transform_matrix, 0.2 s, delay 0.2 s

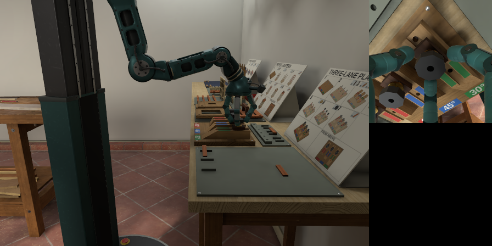R 468 121 80, 3 -1 -100, -89 -45 -3, 46, tips 0 -32 152, 28 16 152, -27 15 152. Base. Camera 495 -812 321, -23 94 -26, 97 24 -1
matrix: 0.453 -0.891 0.034 0.468 -0.891 -0.453 -0.010 0.121 0.025 -0.026 -0.999 0.080; gripper: 0.046; thumb: 0.000 -0.032 0.152; index: 0.028 0.016 0.152; middle: -0.027 0.015 0.152
base: 0.000 0.000 0.000

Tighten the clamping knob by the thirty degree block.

matrix: 0.445 -0.895 0.034 0.467 -0.895 -0.445 -0.011 0.118 0.025 -0.026 -0.999 0.093; gripper: 0.048; middle: -0.028 0.016 0.152
